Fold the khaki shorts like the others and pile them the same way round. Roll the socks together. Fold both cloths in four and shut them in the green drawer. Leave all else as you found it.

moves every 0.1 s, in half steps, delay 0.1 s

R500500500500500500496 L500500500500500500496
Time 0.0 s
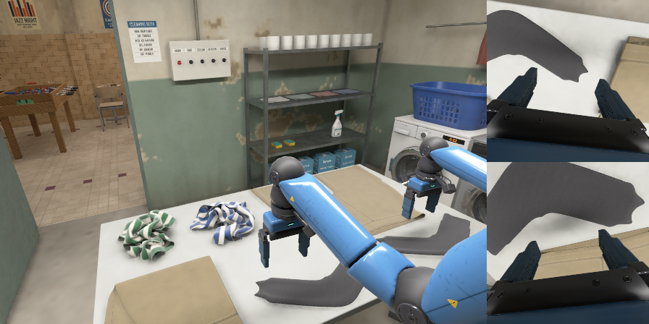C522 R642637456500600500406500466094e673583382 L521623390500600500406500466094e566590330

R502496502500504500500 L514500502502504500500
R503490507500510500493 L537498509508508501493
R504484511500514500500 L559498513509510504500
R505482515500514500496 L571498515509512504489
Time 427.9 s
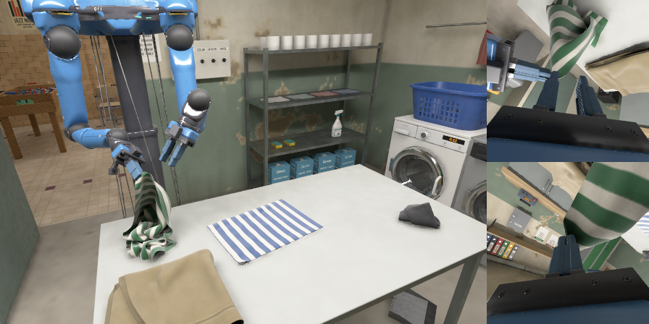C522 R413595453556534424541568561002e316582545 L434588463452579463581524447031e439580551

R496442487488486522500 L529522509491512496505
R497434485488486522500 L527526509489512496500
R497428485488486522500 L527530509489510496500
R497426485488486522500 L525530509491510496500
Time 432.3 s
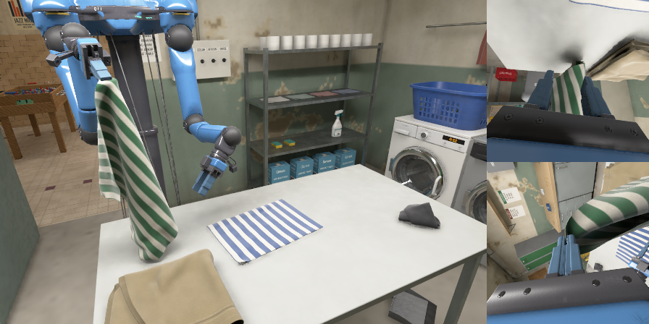C522 R410519440558548435470588538002e363568493 L455620471449573454553485416046e439582563

hold
hold
hold
hold
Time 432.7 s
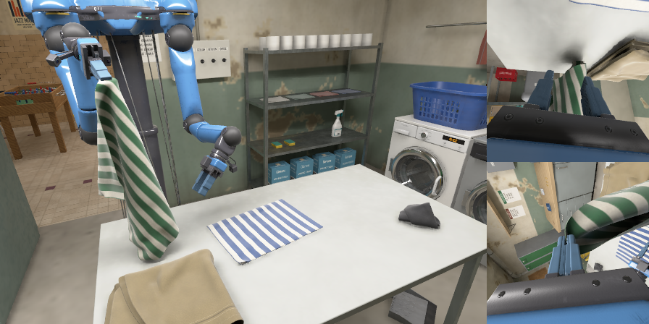C522 R410519440558548435470588538002e363568493 L455620471449573454553485416046e439582563

hold
hold
hold
hold
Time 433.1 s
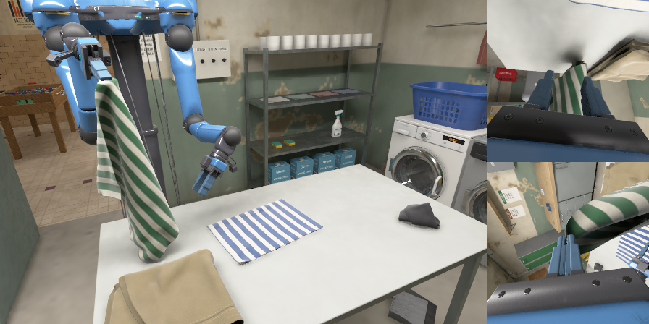C522 R410519440558548435470588538002e363568493 L455620471449573454553485416046e439582563

hold
hold
hold
hold
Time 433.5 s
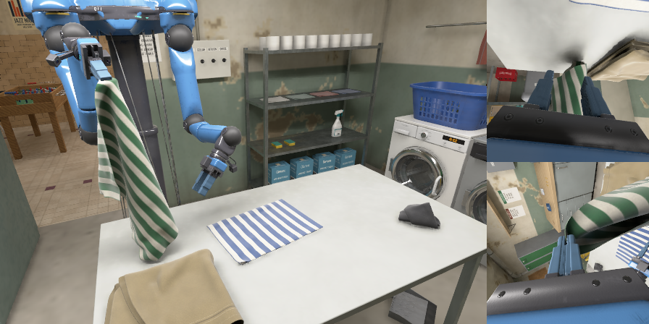C522 R410519440558548435470588538002e363568493 L455620471449573454553485416046e439582563

hold
hold
hold
hold
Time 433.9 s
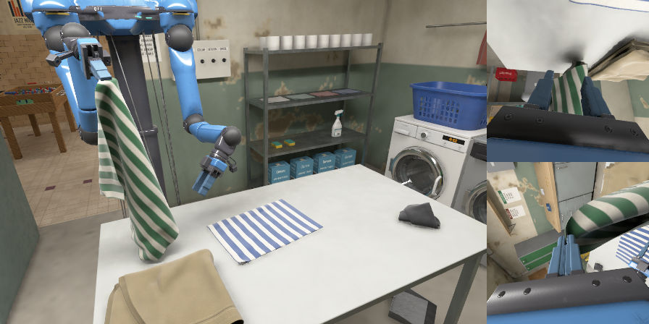C522 R410519440558548435470588538002e363568493 L455620471449573454553485416046e439582563

hold
hold
hold
hold
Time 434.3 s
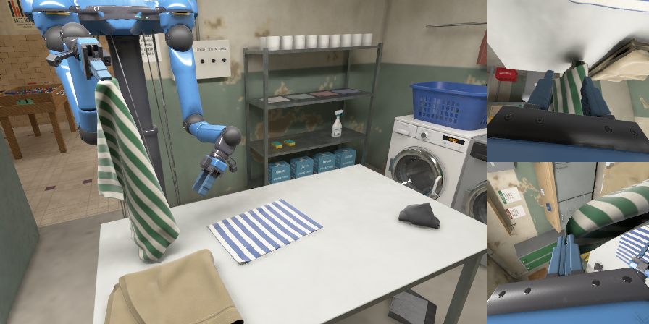C522 R410519440558548435470588538002e363568493 L455620471449573454553485416046e439582563

hold
hold
hold
hold
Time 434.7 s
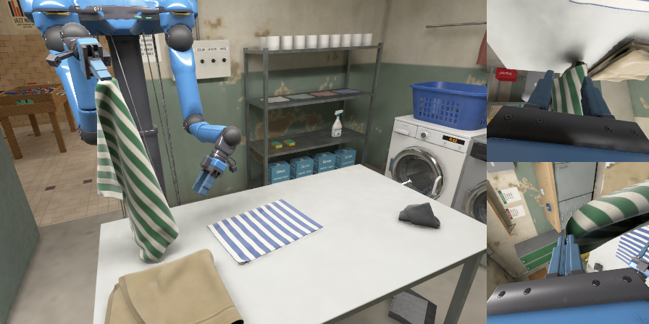C522 R410519440558548435470588538002e363568493 L455620471449573454553485416046e439582563

hold
hold
hold
hold
